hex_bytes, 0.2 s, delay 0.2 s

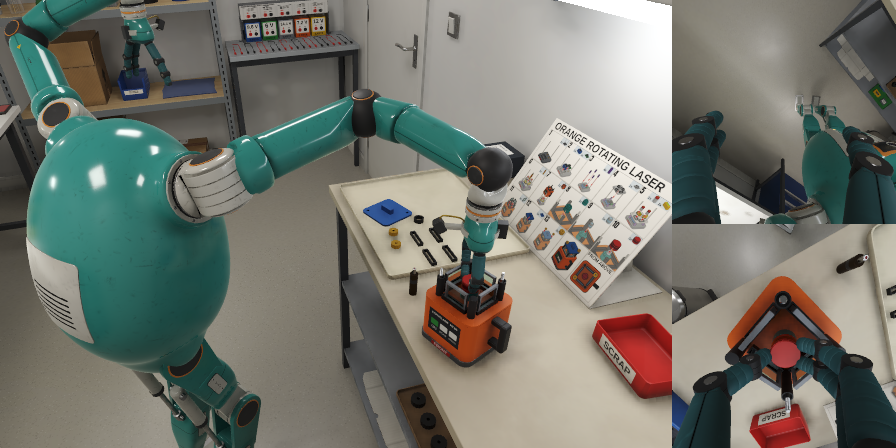R 239 614 724, 0 100 2, 15 -2 99, 26, tips 0 -22 145, 12 21 147, -12 21 146. L -510 382 1313, 0 100 0, 82 0 -57, 126, tips 0 75 145, 12 -74 147, -12 -74 147. Base. Camera 772, -2 55 83, 100 3 0

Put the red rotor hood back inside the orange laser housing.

800800800800800800C0D8007CE803800839805800836801800800800800800800000800800800800800800800800800800800800
